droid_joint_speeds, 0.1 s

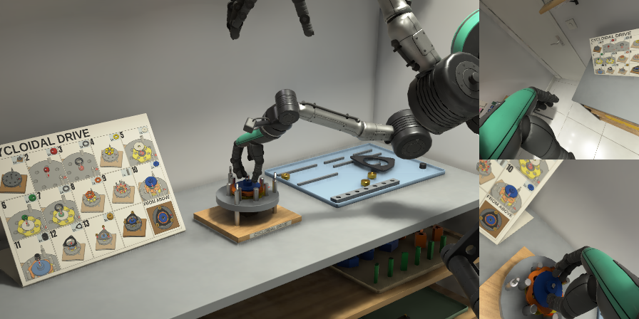R joints 29 24 -17 93 -4 -93 57, 558 -318 924, 1 -3 -100, 68 -73 3, 28, tips 16 25 124, 24 68 125, 7 68 126, -10 42 58, -22 41 53. L joints 98 27 -38 79 52 -115 30, 540 188 1365, 0 1 -100, -100 0 0, 96, tips 15 12 123, 21 -106 124, 4 -106 125, -13 -107 122, -28 -104 102. Torso joints 329. Base. Camera 624 1385 1572, -3 -94 -34, -100 3 0

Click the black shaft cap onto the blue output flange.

[-0.30, 0.28, 0.30, 0.53, 0.21, -0.19, -0.15, 0.69, -0.011, -0.003, 0.000, 0.000, 0.000, 0.000, 0.000, 0.000, 0.000, 0.000, 0.004, 0.013, 0.006, -0.007, 0.012, 0.01, -0.01, 0.00, 0.01, 0.00, -0.01, 0.01, 0.00, 0.000, 0.000, 0.000, 0.000, 0.000, 0.000, 0.000, 0.000, 0.000, 0.000, 0.000, 0.000, 0.000, 0.000, 0.000, 0.000, 0.000, 0.000, 0.00]
